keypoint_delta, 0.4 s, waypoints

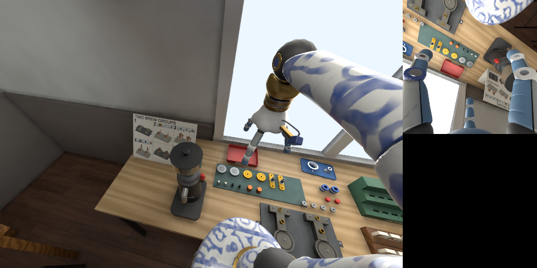R 182 359 302, 1 100 0, -97 1 23, 142, tips 0 -82 147, 71 41 147, -71 41 147. Base. Camera 844, 0 71 70, 100 0 0

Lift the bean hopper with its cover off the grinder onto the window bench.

R348535542499501501498499501 B500500500
